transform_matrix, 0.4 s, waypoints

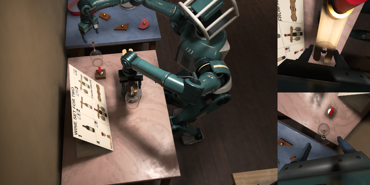R 608 -239 241, -1 0 -100, 76 65 -1, 88. L 443 164 246, -1 0 -100, -100 8 1, 67. Base. Camera 537 874 1291, -10 -54 -84, -98 20 -1
right matrix: -0.647 0.762 -0.005 0.608 0.762 0.647 -0.005 -0.239 0.000 -0.007 -1.000 0.241; gripper: 0.088
left matrix: -0.077 -0.997 -0.011 0.443 -0.997 0.077 0.003 0.164 -0.003 0.012 -1.000 0.246; gripper: 0.067
base: 0.000 0.000 0.000

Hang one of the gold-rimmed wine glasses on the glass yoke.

right matrix: -0.647 0.762 -0.005 0.608 0.762 0.647 -0.005 -0.239 0.000 -0.007 -1.000 0.242
left matrix: -0.077 -0.997 -0.011 0.443 -0.997 0.077 0.000 0.157 0.001 0.011 -1.000 0.247; gripper: 0.062
